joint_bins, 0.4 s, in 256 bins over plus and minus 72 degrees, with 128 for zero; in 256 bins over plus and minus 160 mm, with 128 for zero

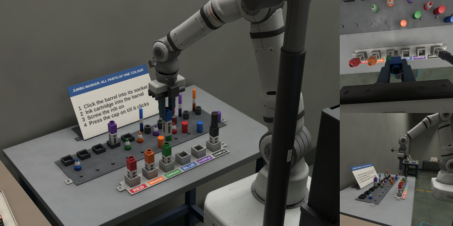R joints -19 11 120 0 49 15, 454 140 188, 0 0 -100, 7 -100 0, 23. Torso joints 490. Base. Camera -820 907 1036, 74 -45 -49, -52 -85 -1

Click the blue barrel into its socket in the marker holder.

134 130 144 128 110 122 0 128 128 128 128
